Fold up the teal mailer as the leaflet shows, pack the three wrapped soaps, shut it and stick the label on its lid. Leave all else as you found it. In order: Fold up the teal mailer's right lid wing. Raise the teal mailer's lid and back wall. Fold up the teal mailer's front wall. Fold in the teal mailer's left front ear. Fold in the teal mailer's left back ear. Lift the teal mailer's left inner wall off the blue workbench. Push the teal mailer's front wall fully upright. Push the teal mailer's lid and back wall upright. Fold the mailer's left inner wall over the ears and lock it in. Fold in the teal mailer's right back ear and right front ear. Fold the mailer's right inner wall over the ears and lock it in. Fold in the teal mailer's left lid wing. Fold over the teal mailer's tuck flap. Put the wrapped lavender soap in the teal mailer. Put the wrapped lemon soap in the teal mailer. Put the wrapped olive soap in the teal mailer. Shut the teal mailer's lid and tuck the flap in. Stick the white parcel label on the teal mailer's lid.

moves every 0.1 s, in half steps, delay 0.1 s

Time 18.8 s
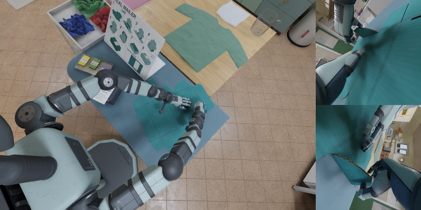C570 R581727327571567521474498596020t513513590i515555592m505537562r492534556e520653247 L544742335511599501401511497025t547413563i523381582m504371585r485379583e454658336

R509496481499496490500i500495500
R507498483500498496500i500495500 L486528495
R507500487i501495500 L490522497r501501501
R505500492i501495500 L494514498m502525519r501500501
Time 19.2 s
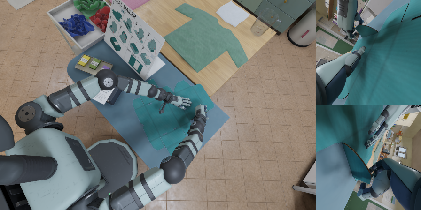C570 R583726324574564522472500596017t513513590i515548592m505536562r492534556e521652246 L544741335511599501401511497024t547413563i523382583m504372586r486380583e454658335

R502500496i501495500 L504504500i500502503
Ri500495500 L510494503r499499499
Rt500503500i500498499r500500499 L514484503i499498498m500521515
Rt501500500i500499500 L514474503i499497497
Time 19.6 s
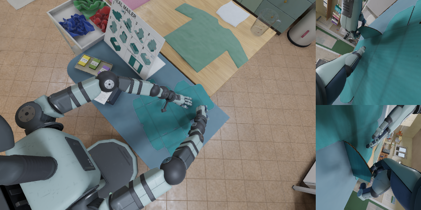C570 R583726323574564522472500596014t513513590i516544592m505536562r492534556e521652245 L547738336508600500400508498017t547413563i523383585m506385597r485379582e456658332

Rt500503500i500498500 L514460499i500497497
Rt501504500i500498500 L502454496499502508500m498504503
L467462486500506502500m498489493e482462529
Rt501505500 L430480477500508500500m499482487e456450561
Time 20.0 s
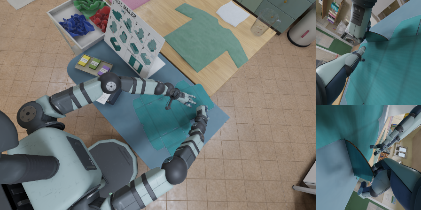C570 R584726323573564522472499596009t514517591i516543592m505536562r492534555e521651245 L547730335504600500400504500015t547413563i523380582m504392603r485378582e455652333

Rt500505500 L406492470500510500500m499483487e446450566
Rt500505500 L397500467500512500500m500489491e442458560
Rt500505500 L395502465500514498500m500492492e445466552
Rt500505500 L395502463500514498500e445472546
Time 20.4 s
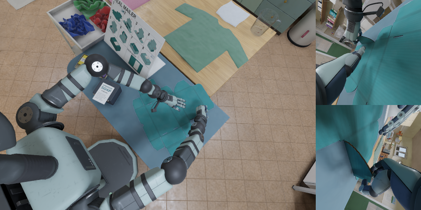C570 R583726324573564522472500596003t514524591i516543592m505536562r492534555e521651245 L524730327506600500401506510024t547413563i523380582m504373588r485378582e443642346

Rt500505500 L395504463498514500500
Rt500505500 L395504463498512500500
Rt500506500 L395504465500512500500
Rt500506500 L399508467500512500500
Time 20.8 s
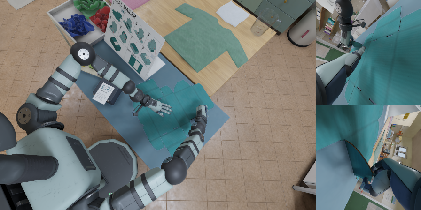C570 R583726324573564522472500596000t514529591i516543592m505536562r492534555e521651245 L503730320507600499402507519025t547413563i523380582m504371586r485378582e431637354

Rt501505497i501495497 L416518472500512500500
Rt502510493i503489492m500500498r500500498 L438530478498510500500
Rt503516489i504483487m500500497 L461542487e491538517
Rr500500497 L475548492500502500500
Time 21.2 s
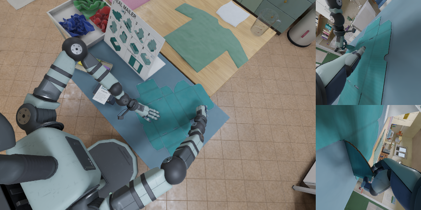C570 R583726324573564522472500596000t514530590i516542591m505536561r492534554e521651245 L492736316507600498403507524025t547413563i523380582m504371586r485378582e425640358

Rt503517490m500500497 L484544497500502500500
Rr500500498 L486538501
Rm500500497r500500498 L486536503
Ri504484487r500500498 L484540503i500501501m500502503
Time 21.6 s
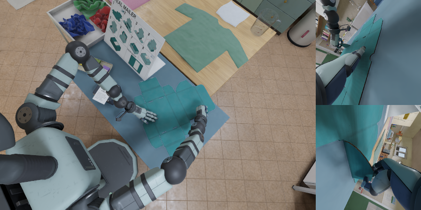C570 R583726324574564522471499596000t514530590i516542592m505537557r492534551e521651245 L489743316510599498403510524029t547413563i523377578m504367579r485376578e424647360

L486534503r501502503
Rm500500498r500500498 Li500503504r501503504
Lm500507510
Li500506508m500508511r500505507
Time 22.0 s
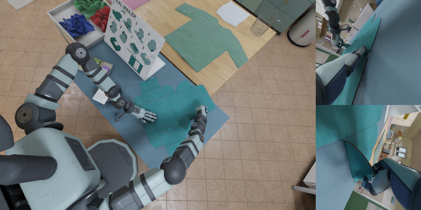C570 R583726324573564522471499596000t514530590i516542592m505537555r492534549e521652245 L489744316513599497404513524032t547413563i523374573m504364575r485373574e423649361

Rm500501498r500501499 L492520497i500507509m500509513r500507509
R500500496500496500500 L493520486503498514500i500508510m500510514r500507510
R500500494500494500500 L494520474503494514500i500508510m500511514r500508511
R499500490500492500500 L494522466503494514500i500509511m501513516r501508510
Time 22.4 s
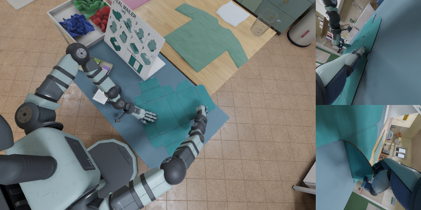C570 R583726324573564524469500595000t514530590i516542592m505538553r492535548e521652245 L489744315514599498403514520030t547413563i521375576m502365578r483374576e425650360

R499502490500492500500m500500499r500501499 L495522460503496516500i502509511m502514516r503509511
R499502490500492500500 L495524458503498518500i503509510r504509510
R499500492500492500500 L493526458501498518500i503510511m504514515r505509510
R499500492500492500500 L493526458501498518500i504511511m505515515
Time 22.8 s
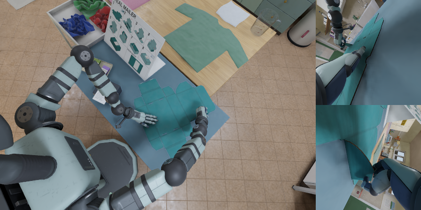C570 R583726322571564529463500593000t514530590i516542592m505538552r492536547e522653243 L490743308515599498402515512027t547413563i520378580m500368581r482377580e430651357

R499500492500492500500 L493528460503500518500i504510511m505516516r506510510
R499500492500492500500 L493528458503500520500i504510511
R499500492500494502500 L491528461501502520500i505510510m506515515r507510509e542506469
L490530471i506509509m506516515r507509509
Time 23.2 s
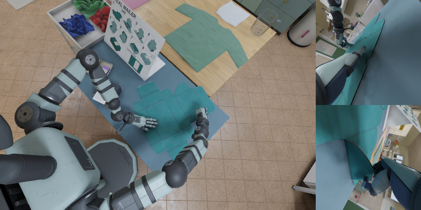C570 R583726321570564532458500591000t514530590i516542592m505538552r492536547e523653242 L491743302516599499402516507026t547413563i520380582m501370584r483379582e435651354

Li506510510m507517515r507509508
R500500498502500500500 Li506509508m507517515r508509509
Li506510509m507517515
Li505511509m507517515r507508508
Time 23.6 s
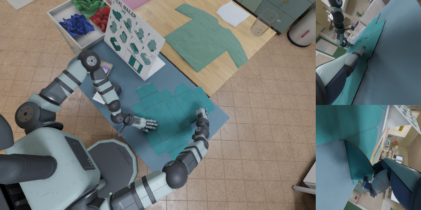C570 R582726321569564533458500591000t514530590i516542592m505538552r492536547e523654242 L491743302517599499402517506025t547413563i522380583m502371585r484379583e436652354

R502500498500502500500 L487532489i505509507
R504500496500508500500 L485532493502512522500i505508507m507517515
R504500494500512500500 L484532499502514522500i505508507r507507507
R503498492502514500500 L482532501502514522500i504509508m506518516
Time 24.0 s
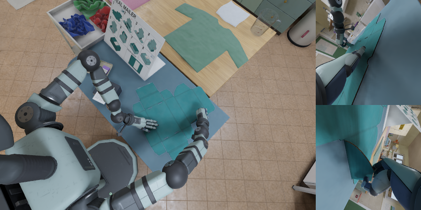C570 R583726321571564529462500592000t514530591i516542592m505538552r492536547e522652242 L491743302516599499402516507025t547413563i524381582m504370584r486379583e435652354

R503494490502514500500 L482532503501514520500i503509508r505507507
R499484490 L482532499i502509508
R491470491 L482532497m503519517
R481450485500500500500 Lr502507507
